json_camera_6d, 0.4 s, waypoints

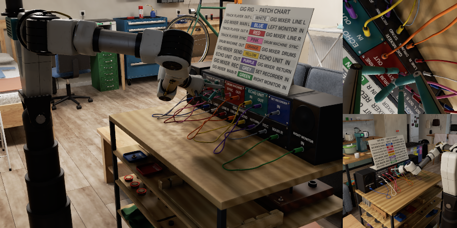R 221 -68 1643, 79 28 54, -59 17 79, 27, tips 0 -9 177, -38 -22 122, -4 6 176. Base. Camera 569, -2 -95 -31
{"arm": {"position": [0.221, -0.068, 1.643], "rotation": [-0.134, 0.944, -0.302, -0.594, 0.167, 0.787], "gripper": 0.027, "thumb": [0.000, -0.009, 0.177], "index": [-0.038, -0.022, 0.122], "middle": [-0.004, 0.006, 0.176]}, "base": [0.000, 0.000, 0.000]}

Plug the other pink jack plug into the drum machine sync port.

{"arm": {"position": [0.231, -0.070, 1.647], "rotation": [-0.135, 0.944, -0.302, -0.594, 0.167, 0.787], "gripper": 0.013, "thumb": [0.000, -0.005, 0.176], "index": [-0.038, -0.021, 0.122], "middle": [-0.002, 0.001, 0.175]}, "base": [0.000, 0.000, 0.000]}
